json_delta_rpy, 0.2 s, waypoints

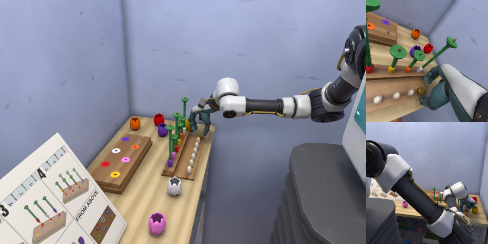R 402 -487 52, 0 0 -100, 79 -61 0, 40, tips 15 19 124, 24 74 125, 6 74 125, -10 41 66, -21 39 60. Base. Camera 292 452 597, 16 -86 -48, -98 -20 3

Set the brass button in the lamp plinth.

{"arm": {"position": {"x": -1.9, "y": 0.2, "z": -11.7}, "rotation": {"roll": -0.6, "pitch": 0.0, "yaw": -0.5}, "grip": 0.33, "thumb": {"thumb_x": 0.0, "thumb_y": 4.0, "thumb_z": 0.0}, "index": {"index_x": 0.0, "index_y": -4.0, "index_z": 0.0}, "middle": {"middle_x": 0.0, "middle_y": -4.0, "middle_z": 0.0}, "ring": {"ring_x": -0.1, "ring_y": 0.3, "ring_z": -0.1}, "little": {"little_x": 0.4, "little_y": -0.1, "little_z": 0.1}}}
